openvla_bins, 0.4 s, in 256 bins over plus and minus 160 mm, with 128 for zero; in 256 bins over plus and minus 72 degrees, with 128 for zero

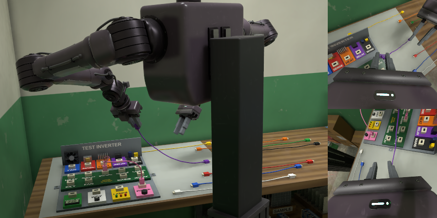R 64 93 1493, -42 87 -28, -53 2 85, 30. L -112 61 1456, 35 62 71, 91 -4 -41, 17. Base. Camera 1442, -5 -97 -23

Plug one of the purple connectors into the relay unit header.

184 130 165 152 164 96 138 85 143 175 114 92 126 0 128 128 128
